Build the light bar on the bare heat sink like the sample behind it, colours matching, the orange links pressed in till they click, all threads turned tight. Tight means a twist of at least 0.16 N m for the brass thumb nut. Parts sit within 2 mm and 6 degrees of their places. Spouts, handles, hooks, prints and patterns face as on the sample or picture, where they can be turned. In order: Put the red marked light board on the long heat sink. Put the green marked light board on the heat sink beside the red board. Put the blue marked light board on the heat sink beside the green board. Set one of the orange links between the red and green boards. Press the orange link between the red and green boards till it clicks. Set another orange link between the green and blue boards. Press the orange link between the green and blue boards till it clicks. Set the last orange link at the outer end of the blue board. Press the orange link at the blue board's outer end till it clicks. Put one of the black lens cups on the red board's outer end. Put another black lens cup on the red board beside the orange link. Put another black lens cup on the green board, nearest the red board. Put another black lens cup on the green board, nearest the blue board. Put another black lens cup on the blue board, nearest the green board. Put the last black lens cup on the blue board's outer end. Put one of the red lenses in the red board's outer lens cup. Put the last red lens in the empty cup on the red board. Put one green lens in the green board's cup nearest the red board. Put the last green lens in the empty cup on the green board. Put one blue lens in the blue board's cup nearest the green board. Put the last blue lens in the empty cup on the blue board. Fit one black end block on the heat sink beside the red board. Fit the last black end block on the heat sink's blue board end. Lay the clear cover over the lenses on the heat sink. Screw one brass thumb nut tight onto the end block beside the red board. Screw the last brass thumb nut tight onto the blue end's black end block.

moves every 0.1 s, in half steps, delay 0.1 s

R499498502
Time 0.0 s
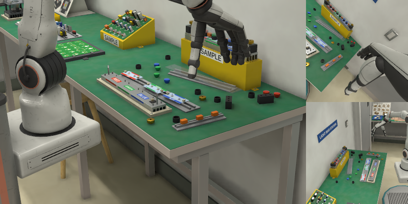C523 R537614572499600500571500571136t521485675i530648677m506649678r482650673l460647646e426534589

Ri499500500m500498500
Ri497500500m500473498r500485502l500497502
Ri494500500m501437479r501441491l502469509
Ri493500499m502422446r502416458l509424494
Rm503444439r503429424l511413454
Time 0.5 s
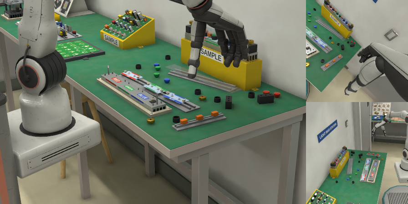C523 R537614572499600500571500571119t521485675i525648677m506601667r483609671l461627654e426534589

Rm502477456r501467433l506445432
Rr501494465l502484452
Rm500498491l499503479
Rm500500494r501500498l501502495
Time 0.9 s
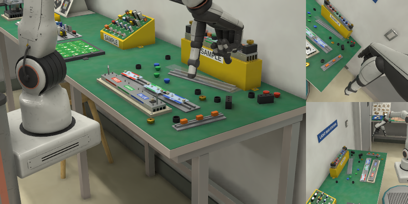C523 R537614572499600500571500571097t521484675i522643678m509562611r485557596l469554591e426534589

Rm500500495l501501496 B495497500
Rl501500498 B484491500
R498500496l500500498 B471483500
B463478500
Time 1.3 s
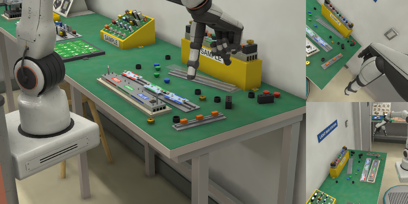C523 R536614568499600500570501571097t521484675i522643678m509562606r486557594l470556586e425534586

B463478500
B471483500
Rl501500500 B487492500
hold
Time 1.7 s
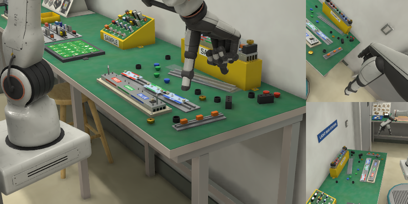C523 R532614551499600501571500571097t521484675i522643678m509562605r486557594l469556585e421534569

hold
hold
hold
hold
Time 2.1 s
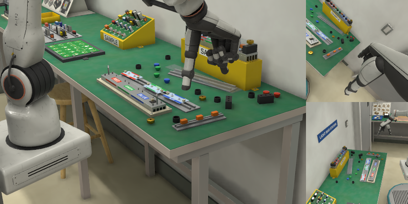C523 R532614552499600500571500571097t521484675i522643678m509562605r486557594l470556585e421534568

hold
hold
R499506502e500506500
R499520502e500520500
R499536502e500536500
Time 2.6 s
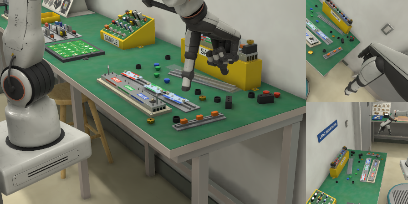C523 R532615552499600500571500571097t521484675i522643678m509562605r486557594l470556585e421534568

R499548502e500544500
R500552500e501544498
R500546500e501542498
R497540500e500542500
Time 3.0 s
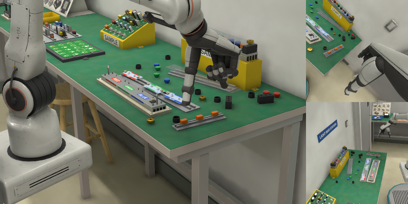C523 R532626552499600500571500571097t521484675i522643678m509562605r486557594l470556585e421543568

R497540500e499542502
R499538502e500542500
R499530502e499542502
R499514502e499526502
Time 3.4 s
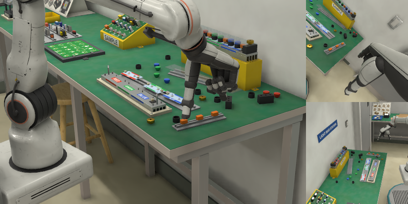C523 R532635552499600500571500571097t521484675i522643678m509562605r486557594l470556585e421552568

hold
hold
hold
hold
R497492510t500502501i499500500
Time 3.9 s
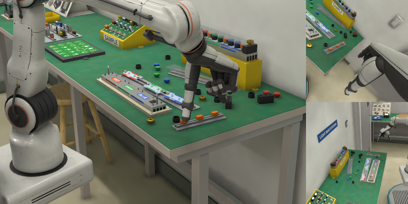C523 R532635552499600500571500571097t521484675i522643678m509562605r486557594l470556585e421555568

R491486526t500507501i499495500
R482492554501500498500t500511501i500490500
R475504579t500514501i500489500
R472510597501502498500i500490500
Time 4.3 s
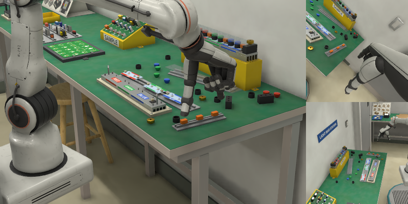C523 R530634558500600501571500571089t521489676i521637678m509562605r486557594l470556585e417555570

R469512602502502497500i500489500
R466516605t500503498i500490500
R466516608504502498500t500508500i500490500
R468516606504502498500t500511500i500496500
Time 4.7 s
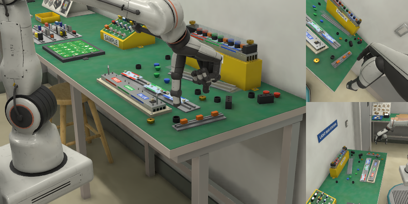C523 R524637580501600501571499570070t522501677i521623678m509562605r486557594l470556585e405554575

R468516606505500496500t500511500i500496500
R468516606505500496500t500510500i500496500
R468516606t500501500r500501499
R469516604504502498500t500513499i501483498m500500497r500501497l500500497
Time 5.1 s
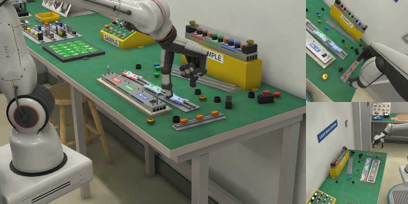C523 R517641603502600503572497569054t522514677i521616678m509562605r486557594l470556585e395555574

R468516606505502496500t500502500i500499500m501500500r500501500l500500499
R468516606t499500500i500501500m500500501r500500501
R468516606505500496500t500497500i500508500l500500501
R468516609i500503500
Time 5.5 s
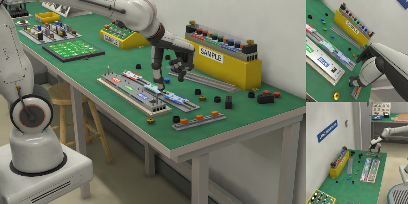C523 R510645626504600503573495568046t521519677i522611678m509562605r486557593l470556584e392556569

R468516606507502498500
R469516604t500501500
R468516606505500496500
R468516609505500496500
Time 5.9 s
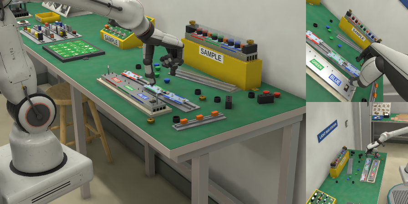C523 R504648649505600505573493567048t522518677i522614678m509562606r486557594l469556584e397556566

R467518610
R466518608506502499500
R468520606
R471526596504500498500
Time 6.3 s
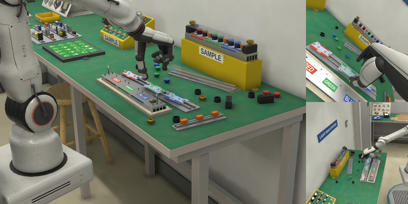C523 R497652672507600507574490567048t522519677i522614678m509562606r486557594l469556584e406554571

R475532584504500498500
R484532558
R493528532
R498516513
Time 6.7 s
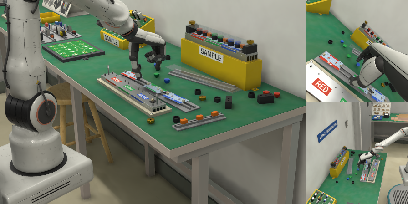C523 R492659690508599507574489566048t522519677i522614678m509562606r486557594l469556584e414555581

R499504502503500500500
hold
hold
hold
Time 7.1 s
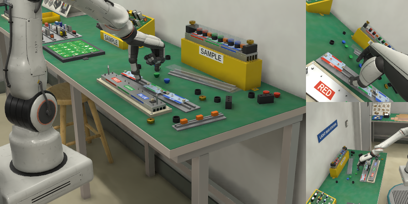C523 R491661692508599509574488566048t522519677i522614678m509562606r486557594l469556584e415555583

hold
R501498498
R501496498
hold
R501498498
hold
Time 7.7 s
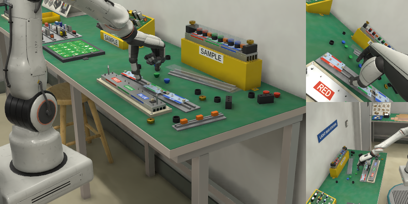C523 R491661692508599509574488566048t522519677i522614678m509562606r486557594l469556584e415555582

hold
R500500497
R500506497
R500510497
R500510497
R500510497498500499500
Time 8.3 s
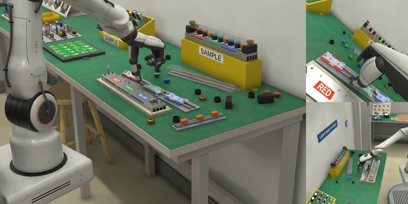C523 R491662692508599509574488566048t522519677i522614678m509562606r486557594l469556584e415555583

R500510497
R501510498
R503510500
R504508501
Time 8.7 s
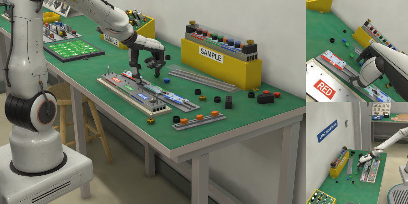C523 R492664691509599508574488566048t522519677i522614678m509562606r486557594l469556584e416555584

R506504502
R509500504
R511500506
R511500506
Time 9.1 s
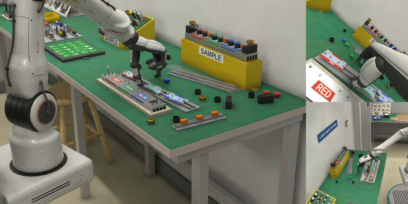C523 R493666692509599508574488566049t522517677i522614678m509562606r486557594l469556584e417555586

R511500506
R514500505t500506500
R514500505t500509500
R514500505
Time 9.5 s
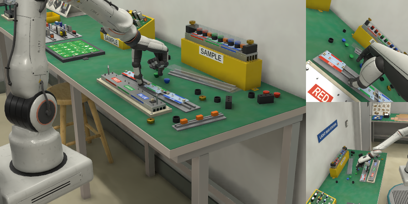C523 R494666694508599507574489566054t522513677i522614678m509562606r486557594l469556584e418556587

R514500505t499510500
R514500505
R509500504t499510500
R506500502
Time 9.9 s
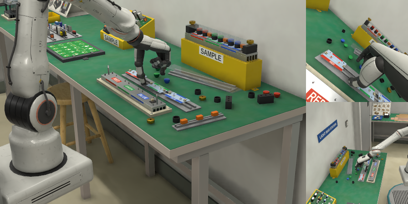C523 R497666695508599507574489566050t522516677i522614678m509562606r486557594l469556584e419556589

Rt499510499
hold
hold
R503488500
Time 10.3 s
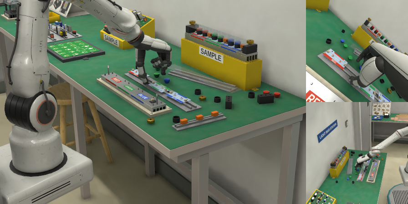C523 R497666695508599508574489566045t521521676i522614678m509562606r486557594l469556584e420556589

R500478503501502498500t500502500i500497497
R486472515499504502500t500497500i500492486
R470478530496508505500i502488479
R462492544494512505500t500496501i502490483
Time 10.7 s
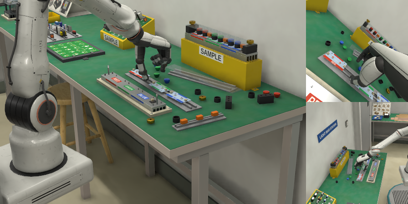C523 R496662697508599507575489565040t521524676i522609673m509562606r486557594l469556584e419556589

R457508550495514506500t501509497i500497503m500500498r500500498l501500499
R458518549495512506500t501502496i500501499m501500500r500500499l501500500
R461518541495510506500t500504491i500499497m500500501r500499500
R472516531495508506500t501504485i501500493m500500501r500500501l500500501
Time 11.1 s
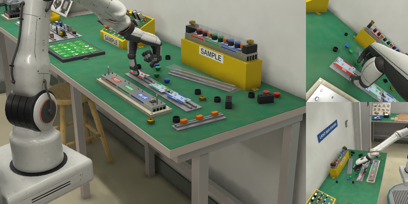C523 R488663707504600503582495558033t522527674i523601664m509562605r486557593l470556584e420558597

R483512520t501511485i499500500
R491508508500502503500t501514494i502489496m500500496r500501497l500500498
Rt499498499i500498499m500500499r500501500l501500500
Rt500497496i500501499m500500501r500500501
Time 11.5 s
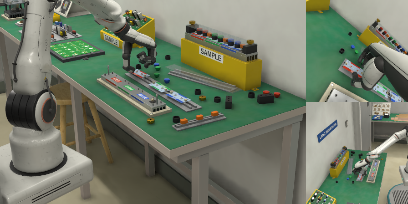C523 R483667712501600500584499554023t523536659i523598657m509562605r486557593l469556584e421560602

R500496497t501496494
Rt500501499i500498499m500500501r500499500
Rt501510500i502489496m500500496r500500496l500500497
R501504498t500501499i500501500m499500500r499500500l500500501
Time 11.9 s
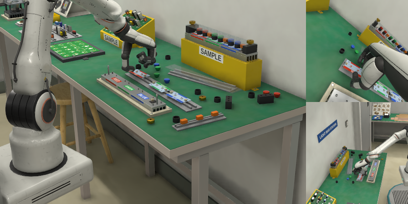C523 R483666712501600500584499554025t523533655i524598656m509562606r486557594l470556584e421560602

R501512498m500500501r500500501l500500501
R502520497499500502500
R500522497
R500518497
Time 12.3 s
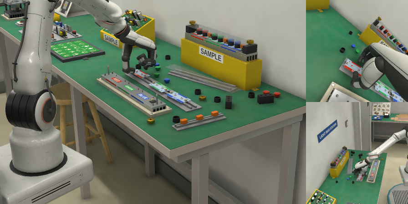C523 R483669712500600500584500554024t523535655i524599656m509562605r486557594l470556585e421560604

hold
hold
hold
Rt501507500i500496500
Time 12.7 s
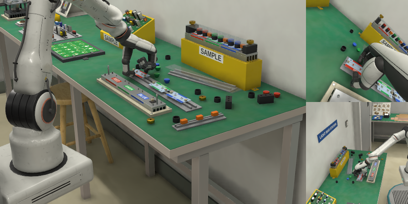C523 R483672712500600500584500554025t523534654i524599656m509562605r486557594l470556585e422561604

hold
Ri500496500
Rt500498500i500500501
Rt500499499i500498499m500500498r500500498l500500499
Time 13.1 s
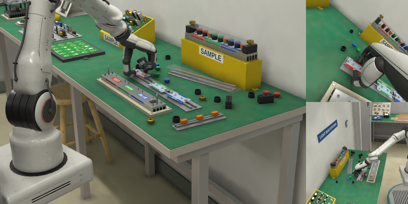C523 R483672712500600500584500554018t524540655i524596656m509562605r486557594l470556585e422561604

Rt500500499i500497499m500499495r500500496l501500496
Rt500502499r500500496
Rm500500495r500500496l501501496
Ri500498500m500500495r500500496l500501496
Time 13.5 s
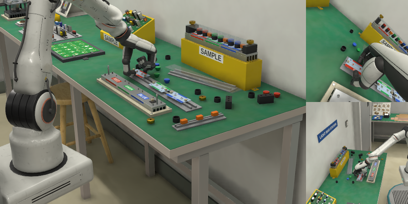C523 R483672712500600500584500554018t524539654i524595656m509561601r486557590l470556581e422561604

Rt500502500r500500496
Rm500501496r500501497l500501497
R500492497t500503500r499501498
R500482497i500497499r499502498
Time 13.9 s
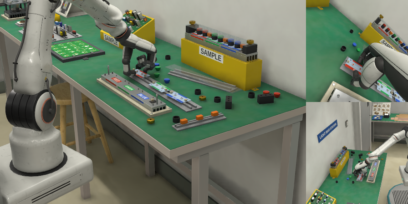C523 R483671712500600500584500554018t524539654i524595656m509562595r486557586l470557577e422561604

R500470487
R499464464
R495466441500502500500
R485474424
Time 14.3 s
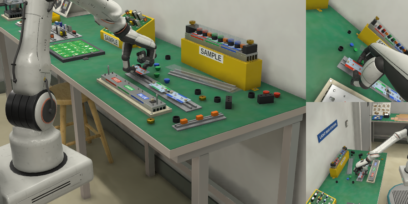C523 R483666707500600500584500554018t524539655i524595656m509562594r486558584l469558576e420559600

R464482425499502502500
R440484440499502502500
R427490457
R428498466499502502500
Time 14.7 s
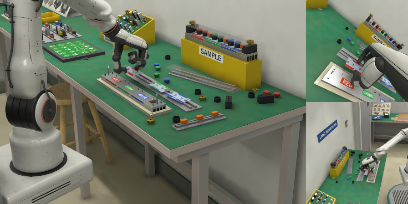C523 R473662693500600501585499553018t524539655i524595656m509562594r486558584l469558576e414555585

R446506472
R465510476
R484510485
R495506494
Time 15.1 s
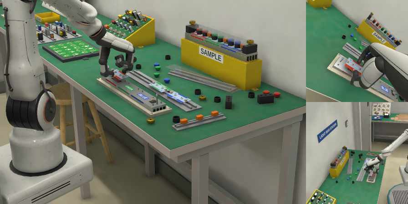C523 R463663687500600501586499552018t524539655i524595656m509562594r486558584l469558576e410554576

hold
hold
hold
R501504498494502501500
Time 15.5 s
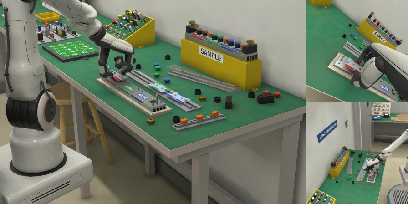C523 R463664687500600500586500552018t524539655i524595656m509562594r486558584l469558576e410554576

R502510497492502501500
R501514498
R500512497
R500508497
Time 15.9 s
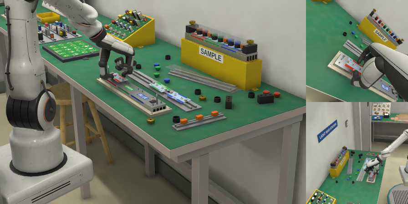C523 R463666687499600496586503551018t524539655i524594656m509562594r486558584l469558576e411555579

hold
hold
R500498497
R500492497
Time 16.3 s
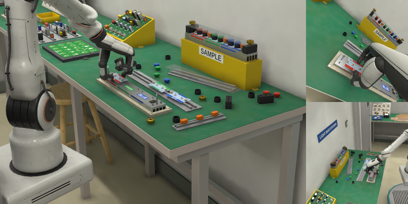C523 R463666687499600497586502551018t524539655i524594655m509562594r486558584l469558576e411554579

R500488497
R501486498
R501490498
hold
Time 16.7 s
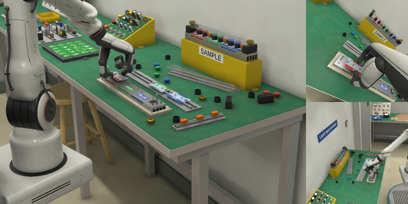C523 R463664687499600496586502551018t524539655i524594656m509562594r486558584l469558576e410554578

hold
R501504498500502503500
R501510498
R501512498499500502500
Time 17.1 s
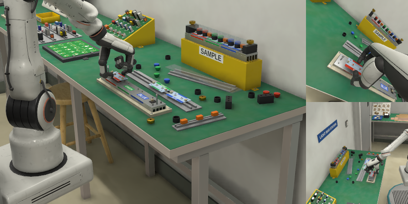C523 R463665687498600496586504550018t524539655i524594656m509562594r486558584l469558576e410554578

R500512497
Rt501503498i500498500r500501499
hold
hold
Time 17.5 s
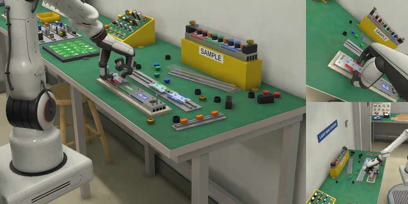C523 R463666687498600496586504550018t524539654i524594656m509562594r486559584l469558576e411555580

hold
R501502498i500499500
Rt500501500
Rt500499500i500501500
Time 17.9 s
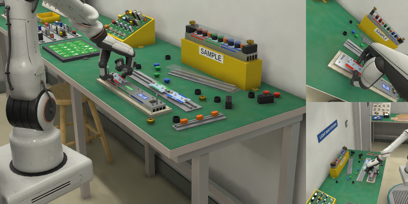C523 R463667687498600496586504551018t524539654i524594656m509562594r486559584l469558576e411555580

Rt500498500
Rt500498500i500503500
Rt499497500
R500500500i499503500
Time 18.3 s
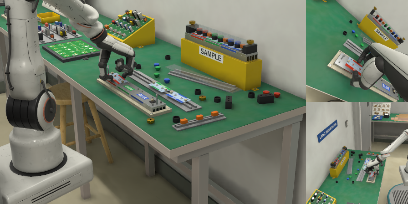C523 R463667687498600496586504550021t524537654i524596656m509562594r486559584l469557576e411555580

Ri499503500
Ri499503501
R500498497
R498498496
hold
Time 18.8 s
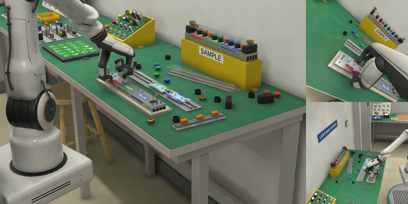C523 R463667687498600496586504551024t524535654i524598656m509562594r486559584l469557576e411555580

R498500496
hold
hold
Ri500499500
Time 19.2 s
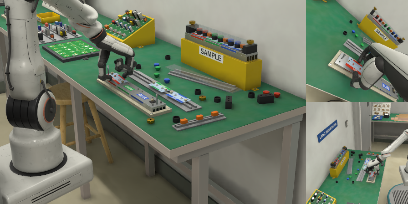C523 R462667686498600496586504551025t524535654i523599656m509562594r486559584l469557576e411555579

hold
R501498498
R501486498
R508474496
R531472488501500498500m500499505r500498504l500499502
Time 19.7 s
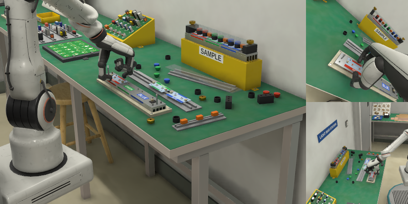C523 R462666686498600496586504551024t523535654i524598656m509562594r486559584l469557576e411555579

R560480480m500499508r500498507
R580490473503500500500m500500508l500499502
R591498469504500498500m500500506r500500506l501500502
R595504467i500501500r500500503l501500502
